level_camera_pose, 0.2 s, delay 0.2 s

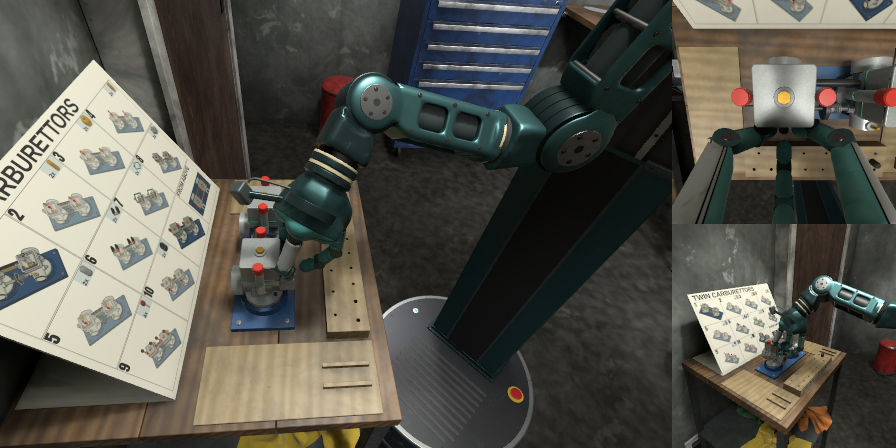R -26 426 329, -21 98 -2, 42 11 90, 18, tips 0 -18 153, 17 10 153, -12 7 150. Base. Camera 520, 5 72 69, 100 -8 0
R493607332479598498542511590018t500500500i500500500m500500500 B500500500

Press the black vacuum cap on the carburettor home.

R493603332475597498541512590018i499500500
